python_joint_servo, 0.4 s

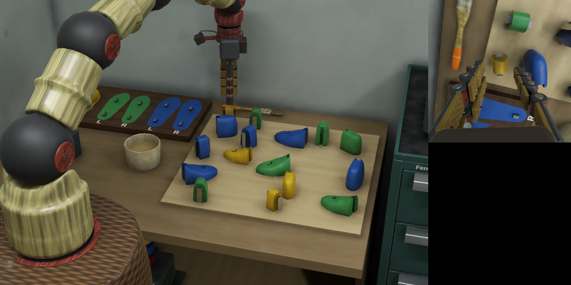R joints 10 54 15 49 0 61 62, 813 -140 882, 0 1 -100, -96 -29 0, 43. Torso joints 225. Base. Camera -885 -600 1822, 81 24 -53, 27 -96 -2
arm.servo_j([0.181, 0.950, 0.263, 0.853, 0.008, 1.072, 1.088])
arm.gripper.move(0.043)
torso.move(0.225)
base.move(0.000, 0.000, 0.000)

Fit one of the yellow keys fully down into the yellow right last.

arm.servo_j([0.178, 0.950, 0.264, 0.854, 0.006, 1.071, 1.091])
